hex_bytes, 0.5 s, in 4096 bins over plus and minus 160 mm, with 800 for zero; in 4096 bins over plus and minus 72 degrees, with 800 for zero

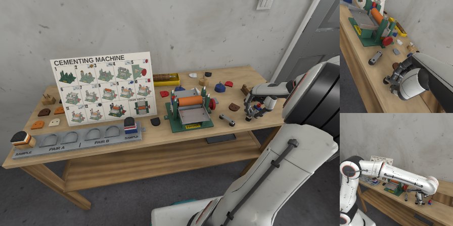R 404 552 537, 0 100 0, -65 0 76, 13, tips 22 49 176, 34 84 178, 9 83 178, -14 57 89, -30 56 80. Base. Head -10 46. Camera 589, 0 72 70, 100 0 0

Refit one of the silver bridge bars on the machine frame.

8C18B53107FB7F87A7FFF8008008008008008008067F17FF7FD8107B47FA8137C7800800800800800
